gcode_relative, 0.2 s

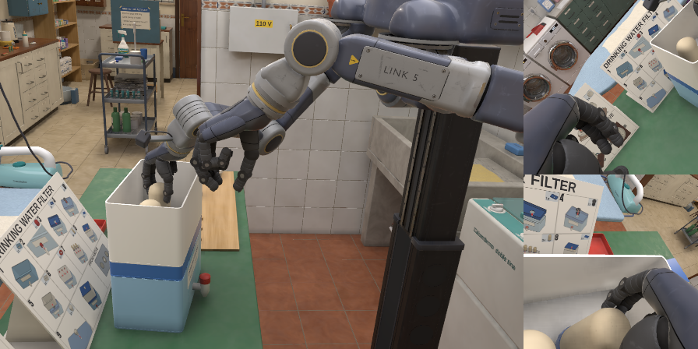R 531 -39 286, 0 0 -100, 60 -80 0, 44, tips 15 17 124, 24 76 126, 6 76 125, -10 43 56, -22 42 51. L 391 325 470, 0 -1 -100, -94 35 0, 20, tips 15 -30 124, 24 -65 126, 6 -65 126, -10 -40 66, -21 -39 59. Base. Camera 418 972 740, -11 -92 -37, -99 10 6

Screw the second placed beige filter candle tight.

T1 G91 G1 X-0.2 Y-0.4 Z0.2 A0.0 B0.0 C2.7 S48.1
T1 M100 (thumb) 0.0 -5.4 0.2
T1 M100 (index) 0.1 3.6 0.1
T1 M100 (middle) 0.0 3.6 0.2
T2 G91 G1 X0.0 Y0.0 Z0.0 A0.0 B0.0 C0.0 S19.9
